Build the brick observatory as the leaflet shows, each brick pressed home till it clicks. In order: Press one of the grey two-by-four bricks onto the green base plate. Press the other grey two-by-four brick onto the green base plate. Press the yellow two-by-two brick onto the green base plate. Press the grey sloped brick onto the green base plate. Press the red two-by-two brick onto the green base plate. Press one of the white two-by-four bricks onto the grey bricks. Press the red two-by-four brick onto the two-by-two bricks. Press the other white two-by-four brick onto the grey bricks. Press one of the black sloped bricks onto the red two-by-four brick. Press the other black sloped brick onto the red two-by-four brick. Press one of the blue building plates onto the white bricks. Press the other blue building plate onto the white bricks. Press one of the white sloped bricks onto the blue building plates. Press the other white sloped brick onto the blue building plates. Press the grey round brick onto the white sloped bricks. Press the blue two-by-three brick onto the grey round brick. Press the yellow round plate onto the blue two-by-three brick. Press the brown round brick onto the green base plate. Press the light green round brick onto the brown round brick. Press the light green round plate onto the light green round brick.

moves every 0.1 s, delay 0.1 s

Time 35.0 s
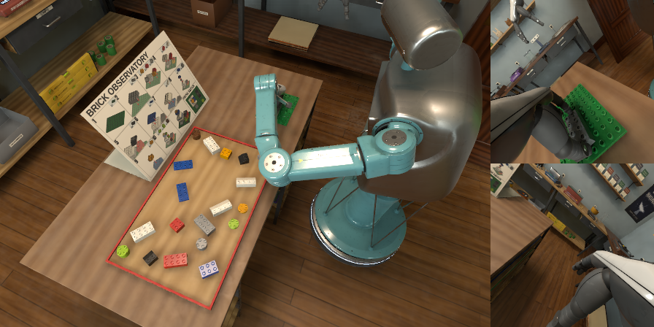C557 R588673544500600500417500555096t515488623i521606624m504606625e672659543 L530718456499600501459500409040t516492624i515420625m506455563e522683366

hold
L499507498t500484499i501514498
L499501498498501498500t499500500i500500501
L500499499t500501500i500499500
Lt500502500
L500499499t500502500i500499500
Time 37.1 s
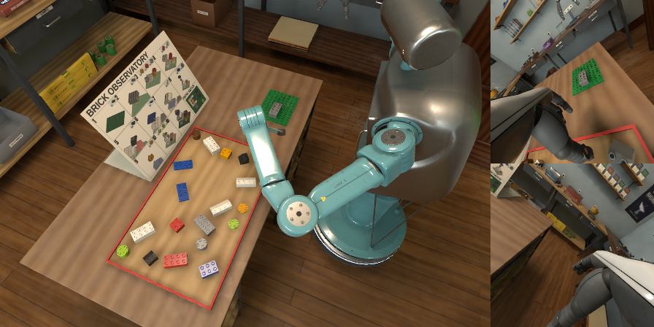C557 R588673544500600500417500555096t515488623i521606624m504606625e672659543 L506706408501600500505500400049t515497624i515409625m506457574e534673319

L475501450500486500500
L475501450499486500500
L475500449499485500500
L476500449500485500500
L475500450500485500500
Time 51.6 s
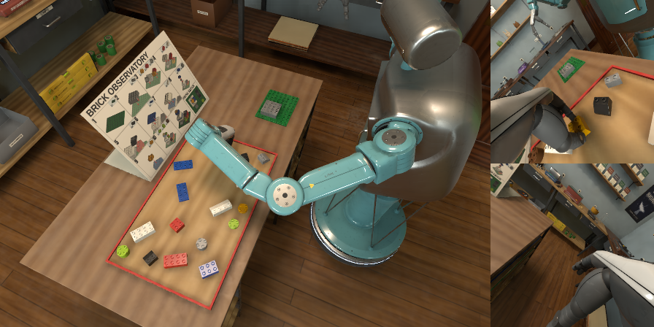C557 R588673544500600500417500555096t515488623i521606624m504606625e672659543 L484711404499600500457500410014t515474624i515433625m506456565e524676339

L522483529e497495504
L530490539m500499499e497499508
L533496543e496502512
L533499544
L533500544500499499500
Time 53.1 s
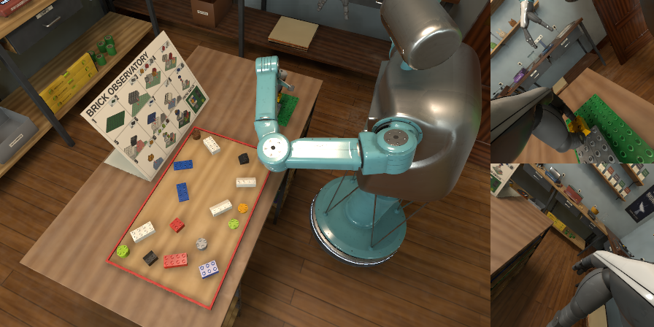C557 R588673544500600500417500555096t515488623i521606624m504606625e672659543 L534708468499600500460500408015t515474624i515433625m506455563e522677378

L515517520
L507516509
L502511503
L500505500
hold
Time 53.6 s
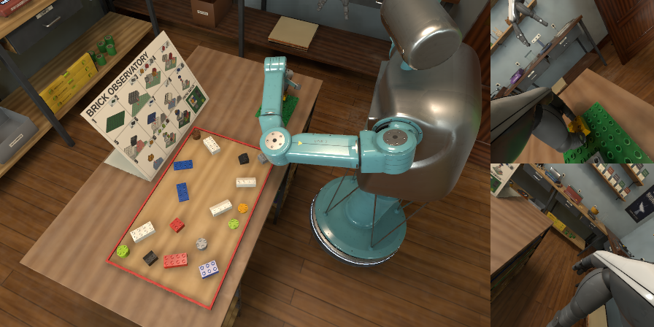C557 R588673544500600500417500555096t515488623i521606624m504606625e672659543 L538714473499600500460500408015t515474624i515433625m506455563e524681382

hold
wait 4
L500501500
L499502500499500499500
L499503500
L499504501
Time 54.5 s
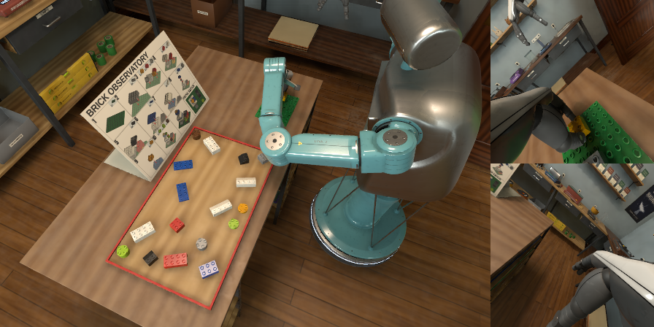C557 R588673544500600500417500555096t515488623i521606624m504606625e672659543 L537715473500600500460500408015t515474624i515433625m506455563e524681382

L499504502
L500504503
L500505501
L500505500
hold
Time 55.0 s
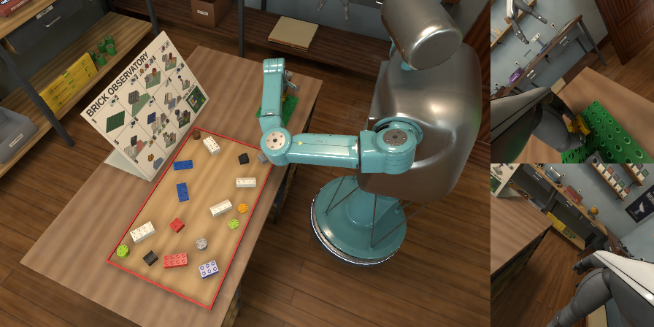C557 R588673544500600500417500555096t515488623i521606624m504606625e672659543 L537716474500600500460500408015t515474624i515433625m506455563e524682383

hold
L500507499t502476492i503522492
L500509499t503475492i504524492
L499510500
L499509500
L500509499
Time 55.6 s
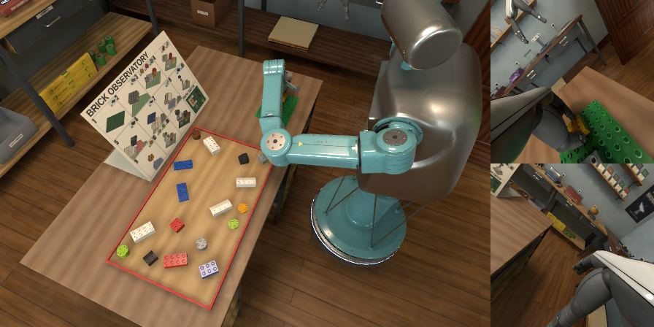C557 R588673544500600500417500555096t515488623i521606624m504606625e672659543 L537717474500600500460500408014t516474624i516434625m506455563e524682383

hold
hold
L500504499499501500500t501487497i501512497
L500500500499502500500t500501500i500501500
L500500500i500499500
L500500500t500501500i501499500
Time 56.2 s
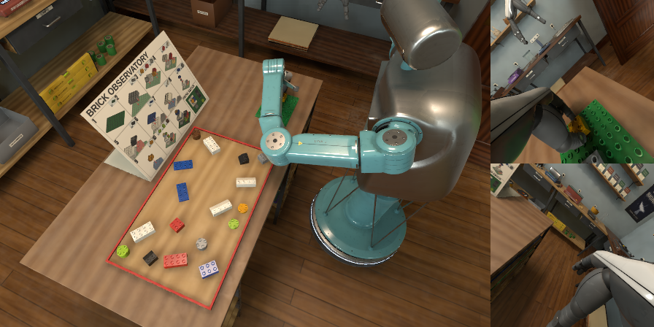C557 R588673544500600500417500555096t515488623i521606624m504606625e672659543 L537717474500600500459500409017t516476624i516432625m506455563e524682383

L500499499t500501500i501498500
L500497500t500502500i500498500
L500492500500499500500t500504500i500497500
L500485498500498500500t500503500m500500501e496489499
L497480489500495500500m500501505
L493479478500492500500t500502500i499497500m500502507
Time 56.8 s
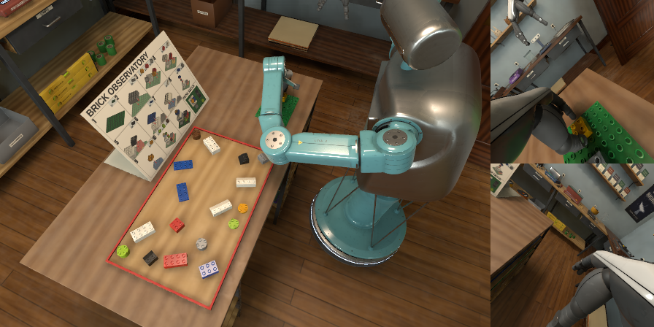C557 R588673544500600500417500555096t515488623i521606624m504606625e672659543 L537713473500600500461500408022t515479624i516428625m506455564e523678381

L490484465500487500500m500501507
L487490455500484500500m500500506
L486496450500482499500
L486499450499482499500
L486500451499482500500m500500501
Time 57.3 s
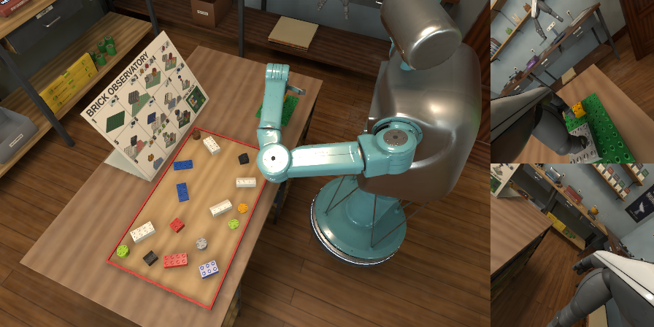C557 R588673544500600500417500555096t515488623i521606624m504606625e672659543 L531706452500600500486500401024t515481624i515426625m506457573e521678357

L486500451500482500500m500500501e510496447
L486501450500482499500e513493447
L486500450499482499500
L486500450499482500500
L486500450499482500500
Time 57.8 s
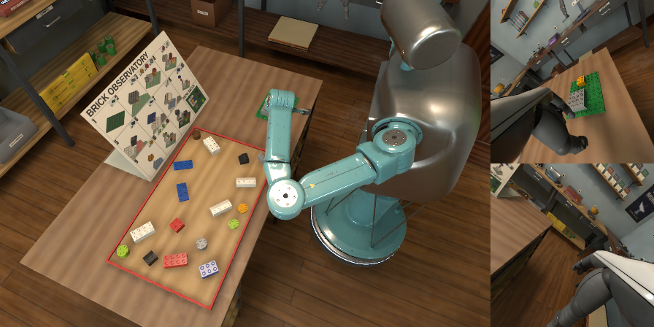C557 R588673544500600500417500555096t515488623i521606624m504606625e672659543 L523706426500600500519500402025t515481624i515425625m506457574e528675329

L486501450499482500500
L486502452500482500500
L488503458500484500500
L491506467499488500500
L494508480499493500500
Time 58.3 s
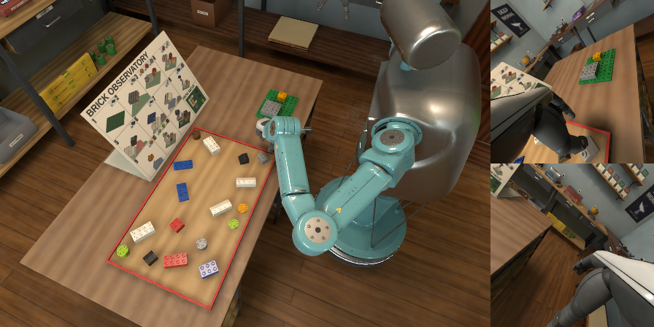C557 R588673544500600500417500555096t515488623i521606624m504606625e672659543 L516707402500600500549500413025t515481624i515425625m506457574e542669309

L497509490500497500500
L499507497
hold
hold
hold
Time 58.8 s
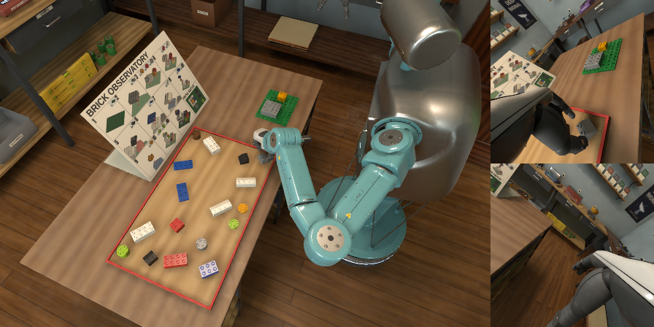C557 R588673544500600500417500555096t515488623i521606624m504606625e672659543 L515710398500600500552500415025t515481624i515425625m506457574e545669307

L500500500
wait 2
L500500500500498500500
L501501501500496500500
L501507502500496500500
L501513501500496500500
L501514500500497500500
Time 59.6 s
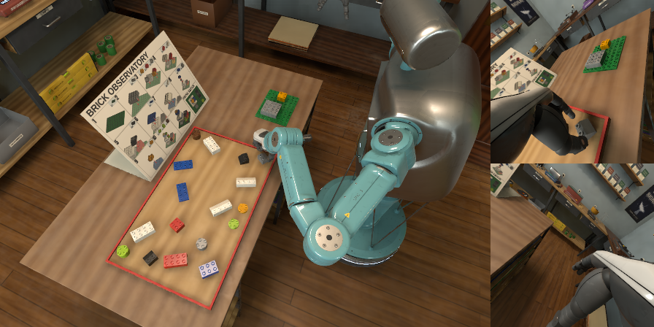C557 R588673544500600500417500555096t515488623i521606624m504606625e672659543 L515713398500600500557500418025t515481624i515425625m506457574e544670307

L500512500t500498500i500503500
L500507500t500492500i500509500
L500503500t500488500i500512500
L500501500t499489500i500511500
Lt500499500i500503499
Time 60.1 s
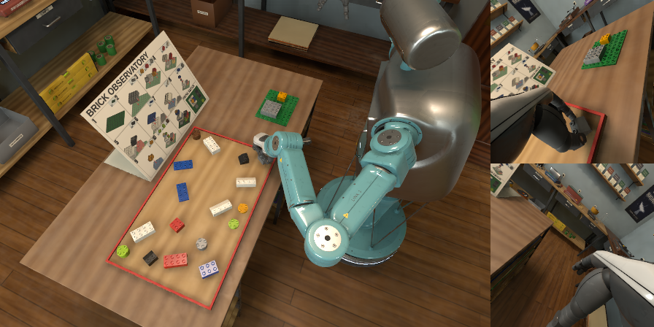C557 R588673544500600500417500555096t515488623i521606624m504606625e672659543 L516716398500600500558500419015t515475625i515432626m507457574e545671307

Lt501493498i502510497m500500498
Lt502485495i503516494m500500497
Lt502482494i503518494m500500497
Lt501481494i502519494m500500497
Lt501481495m500500497
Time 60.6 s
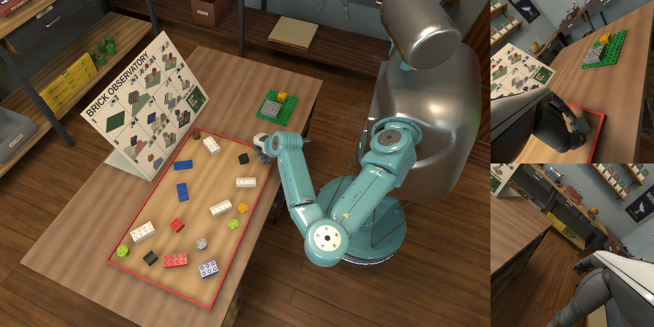C557 R588673544500600500417500555096t515488623i521606624m504606625e672659543 L516717398500600500558500419014t515475624i515434625m507457571e545671307

Lm500500497
Lm500500497
L500498500
L500495500m500500497
L500487501
